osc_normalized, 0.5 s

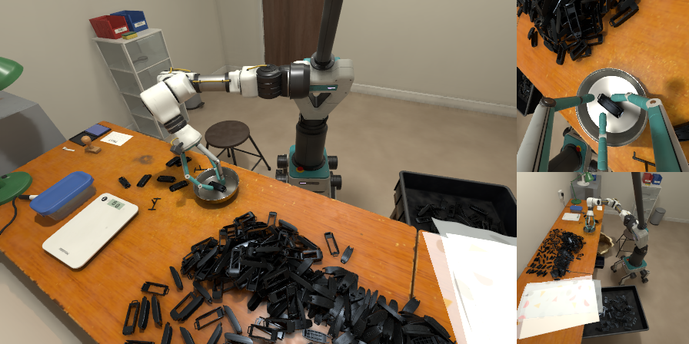R 570 -349 789, 19 43 -88, -35 -81 -47, 38, tips 0 -25 199, 22 13 199, -22 12 199. Base. Camera 1072 -126 1331, -71 -12 -69, -10 99 -7

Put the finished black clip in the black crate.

[0.003, 0.001, -0.050, 0.000, 0.000, 0.000, 0.59, 0.000, 0.013, 0.000, -0.016, -0.006, -0.003, 0.007, 0.000, -0.001, 0.000, 0.000, 0.000]
